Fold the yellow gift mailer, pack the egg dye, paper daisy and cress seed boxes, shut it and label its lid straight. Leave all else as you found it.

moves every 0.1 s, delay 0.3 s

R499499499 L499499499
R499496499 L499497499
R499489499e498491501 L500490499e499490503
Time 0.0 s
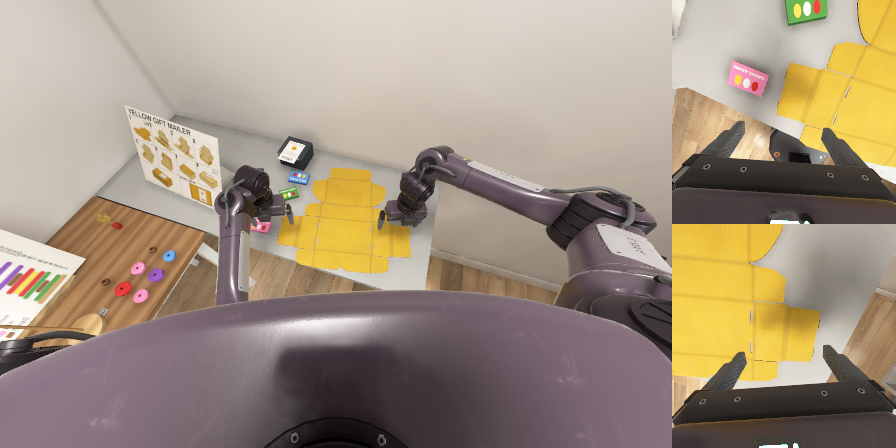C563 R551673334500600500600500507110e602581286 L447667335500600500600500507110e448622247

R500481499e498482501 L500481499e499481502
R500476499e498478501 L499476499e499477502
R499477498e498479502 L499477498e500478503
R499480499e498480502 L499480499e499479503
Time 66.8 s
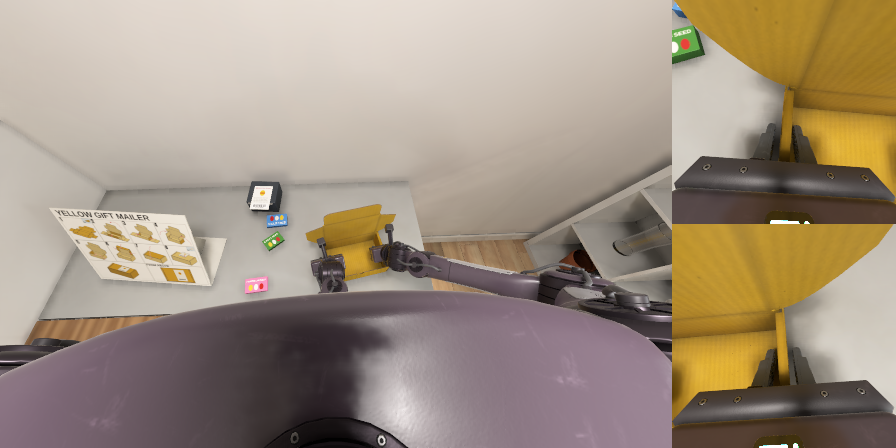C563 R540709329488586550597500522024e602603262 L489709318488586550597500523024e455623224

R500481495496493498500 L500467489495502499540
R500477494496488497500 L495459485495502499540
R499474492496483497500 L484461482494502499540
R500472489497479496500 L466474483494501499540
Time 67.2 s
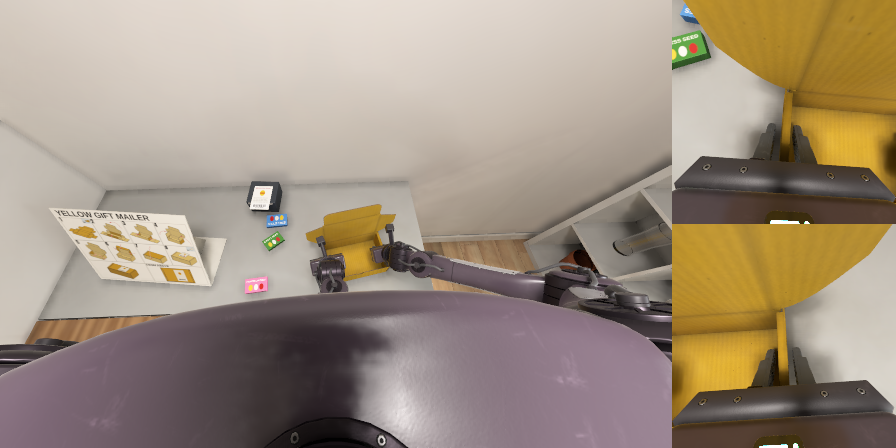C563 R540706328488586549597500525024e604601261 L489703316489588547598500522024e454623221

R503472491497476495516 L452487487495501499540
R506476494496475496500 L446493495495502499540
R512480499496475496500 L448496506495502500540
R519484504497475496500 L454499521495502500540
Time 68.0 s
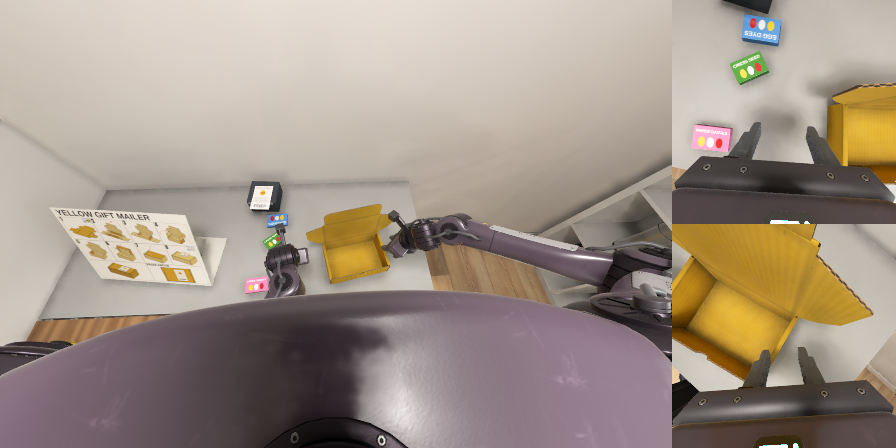C563 R546686325474593527563495577040e616584265 L461686313494594533599501516070e441622211

R511491515497476495500e490496523 L478503547496501499500
R506492517497475496500 L478504547496502499500
R503493520497476496500 L479508546496502499500
R499495521497477496500 L481518543497501500500
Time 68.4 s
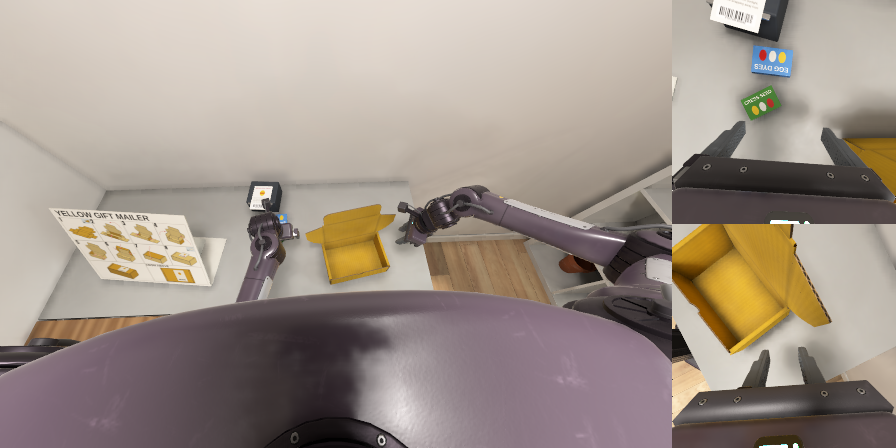C563 R556682329473595512530496595040e615580269 L448687332496597526599500514109e446624229

R496497519498480496500 L484524535498501500500
R495497514498486497500 L489524523
R496498508499491498500 L494518511
R498498503 L497508502
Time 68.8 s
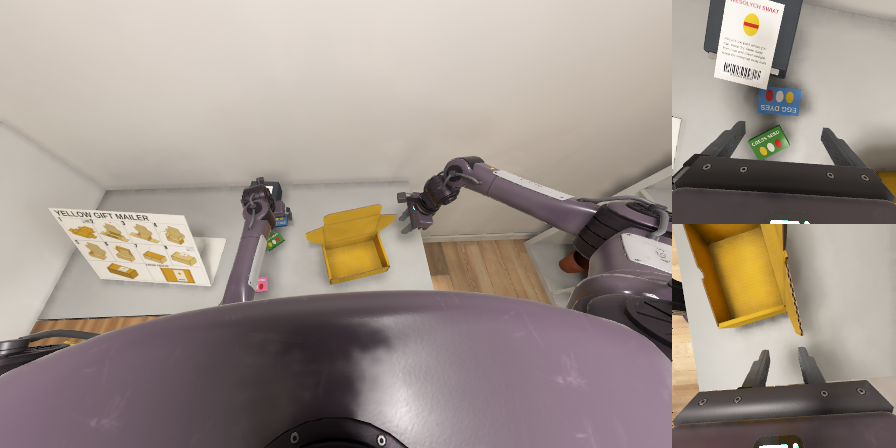C563 R558679338477597498493500600040e608579281 L440692353498598519599500511109e447621253

R500499498500499499500
hold
hold
R499499500
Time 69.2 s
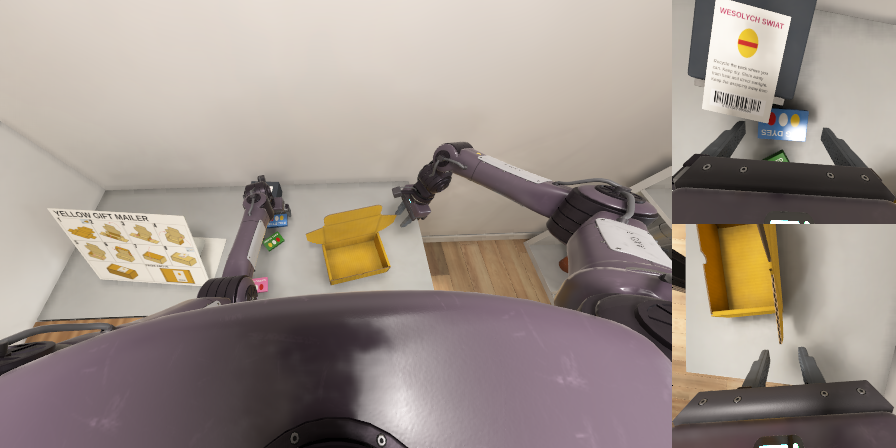C563 R557678342480598493478503597040e602579287 L437700359498598518599500511109e446617263

hold
L498499498
hold
hold
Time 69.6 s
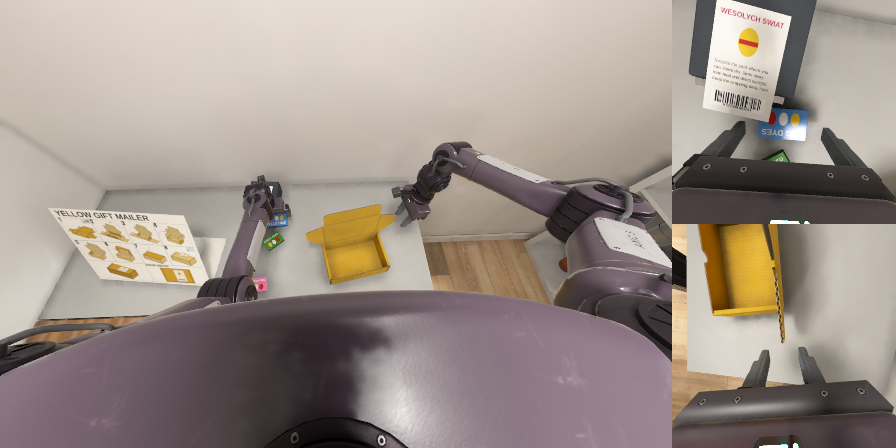C563 R557678343481598493478503597040e601579288 L437700360498598519599500511109e446617263

hold
hold
R498499499 L497499499
R494499502500499500500 L494499499500499500500 B499499497
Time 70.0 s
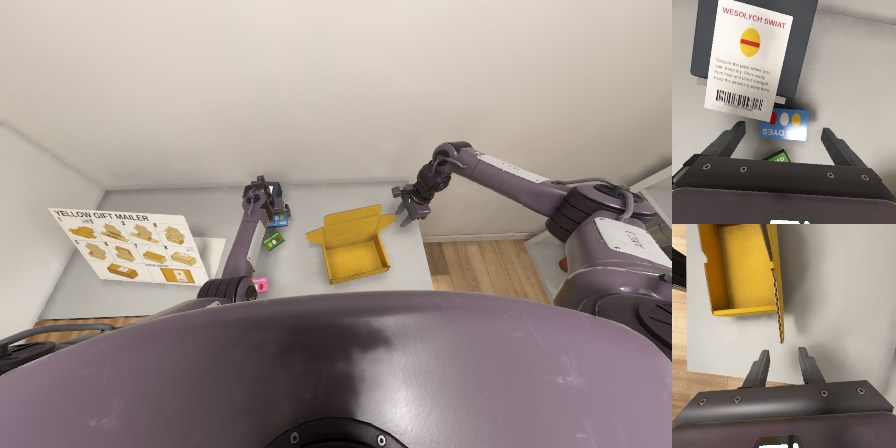C563 R557678343481598493478503597040e601579288 L437700359498598519599500511109e445617263

R490499505500498500500 L489499499500498500500 B497498493
R486499508500497500500 L485499498500498500500 B494497488
R482498510501497500500 L481499497500497500500 B493497485
R479498512501497500500 L478499497500496500500 B492496482
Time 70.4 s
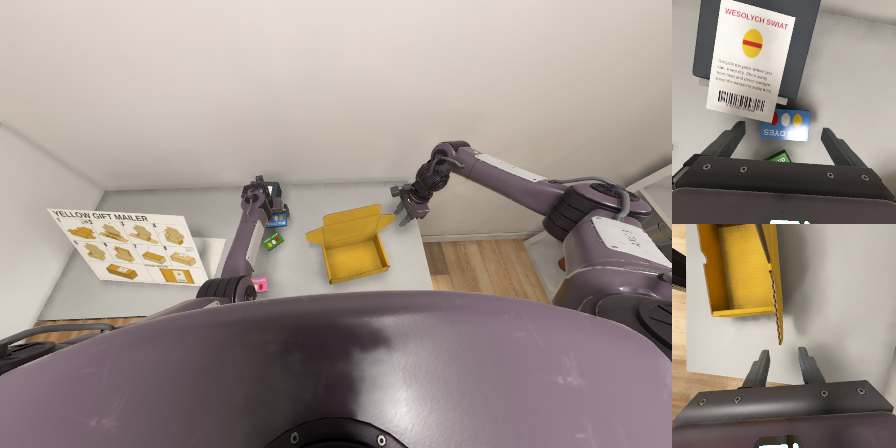C563 R555678344481598492477503597040e600579289 L435700359498598519599500512109e445617263

R477499513500496500500 L476499497500496500500 B491496480
R475499514500496500500 L475499498500496500500 B490495480
R476499513500496500500 L475499497500496500500 B490495480
R477499512500496500500 L477499496500496500500 B491496481
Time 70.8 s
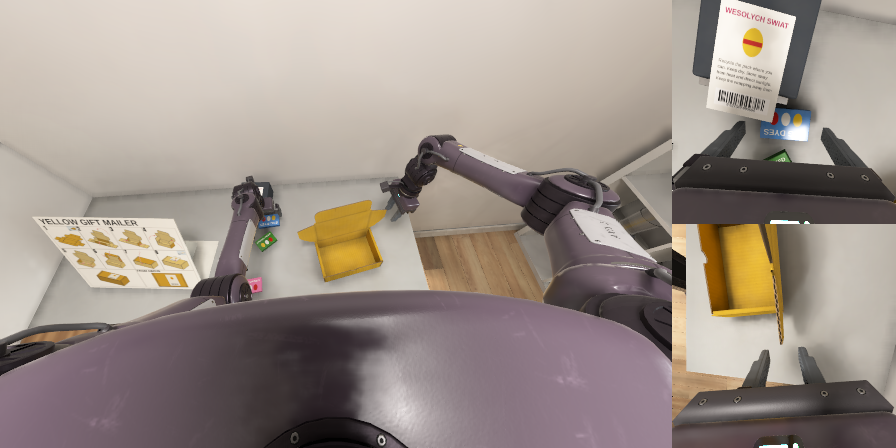C563 R547678349481598492472503596040e593580295 L427700359497598518599500516109e442616264

R480499510500497500500 L480499496500497500500 B493497483
R483498508501498500500 L482499497501498500500 B494497487
R487499506501498500500 L487499498500498500500 B495497490
R492500502 L493499498 B497498494
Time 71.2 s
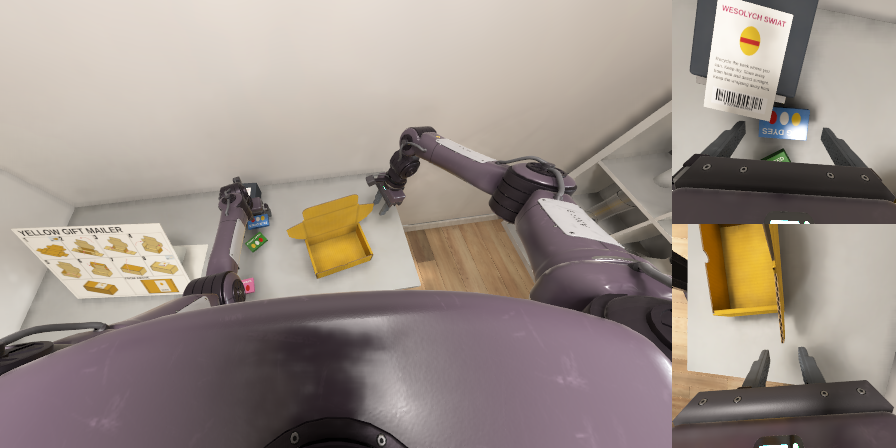C563 R537678355481598490466503594040e580580301 L416700358496598518597500522109e439616265

hold
hold
hold
hold
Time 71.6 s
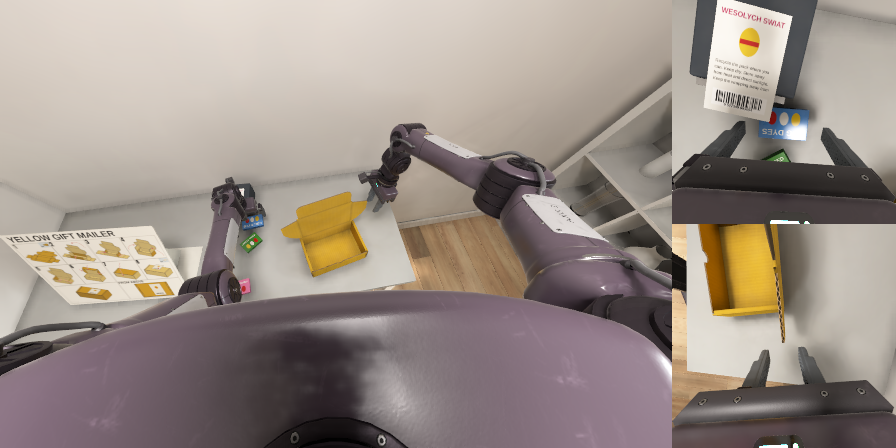C563 R533678358481598490464502593040e575580303 L412700358495598518597500524109e437616265

L500499498
hold
hold
hold
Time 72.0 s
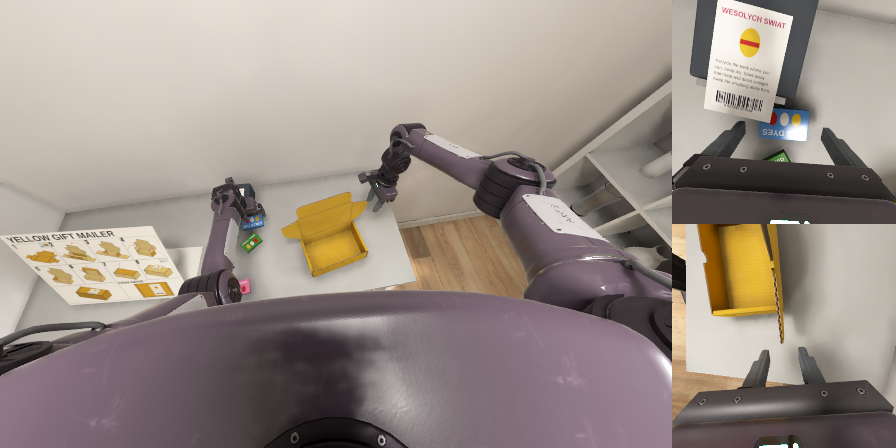C563 R533678358482598490464502593040e575580303 L412700358495598518597500524109e438616265

L500511499
L500522500501499500500
L500524500
L500519499500500500497
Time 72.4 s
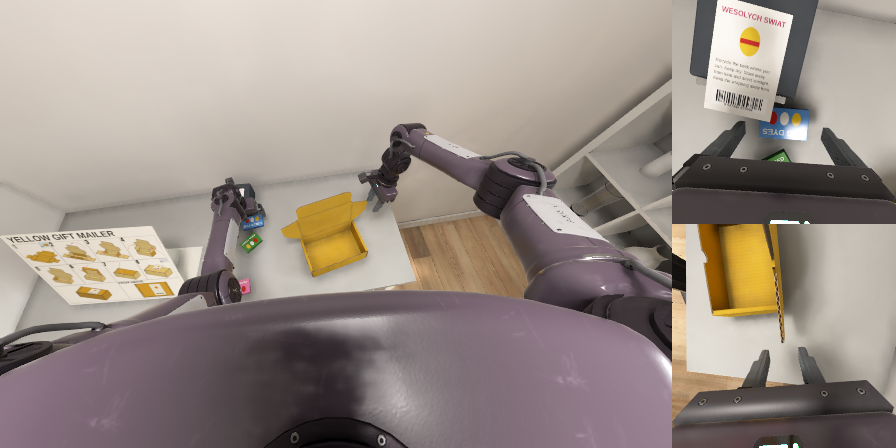C563 R533678358481598490464502593040e575580303 L412701358495598518597500524109e438616265

L500509498500500500496
L501501498
hold
L501498498500500500497
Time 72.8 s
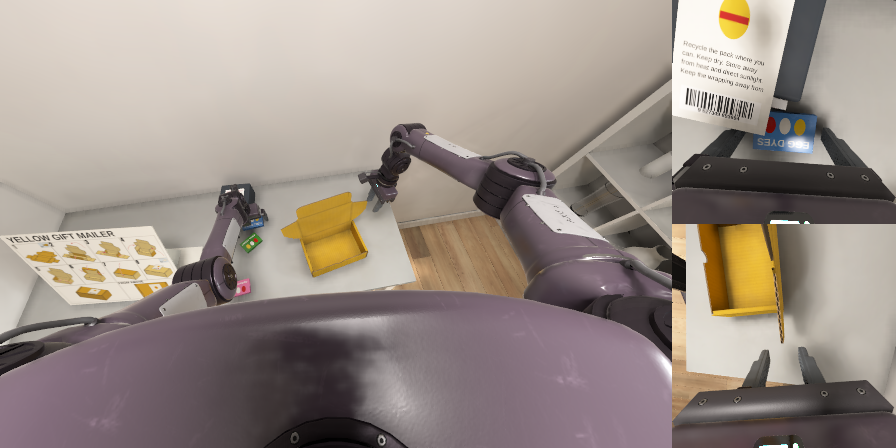C563 R533678358481598490464502593040e575580303 L412711358495598518597500525109e436612270

hold
L500499499500500500497
hold
L500498499501500500497
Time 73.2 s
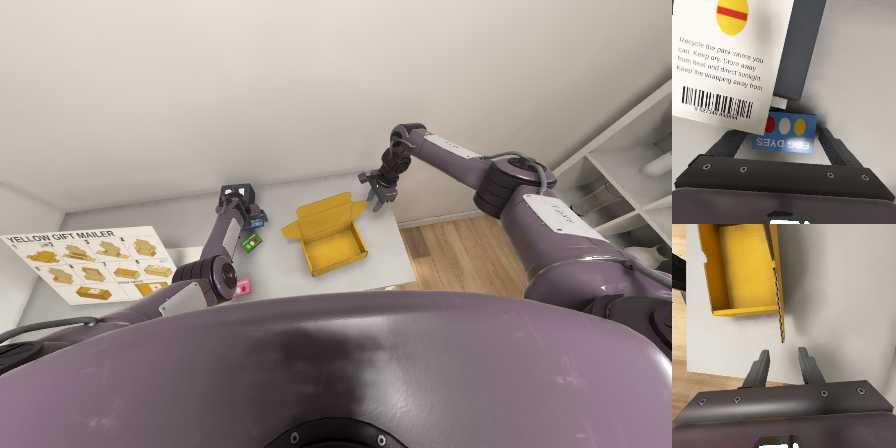C563 R533678358481598490464502593040e575580303 L412711358495598518597500525102e435612271

hold
L501498498500500500497
hold
L500499498500500500497
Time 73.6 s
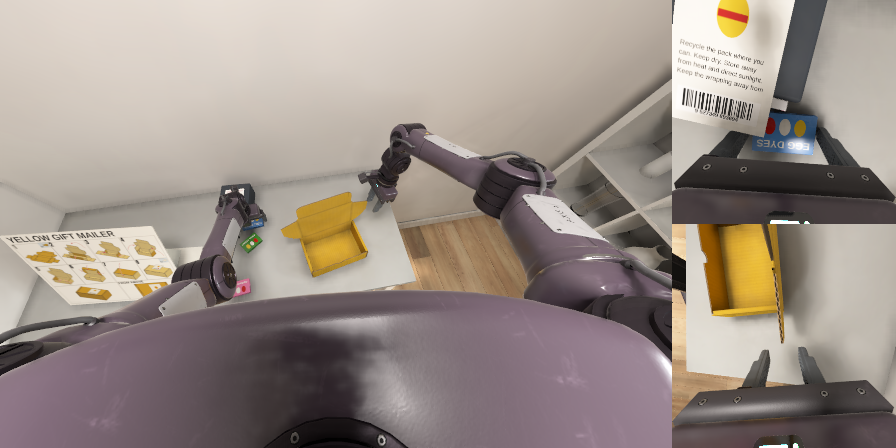C563 R533678358481598490464502593040e575580303 L412711358495598519597500525096e435612271

hold
L500498498500500500497
hold
L501498498500500500497
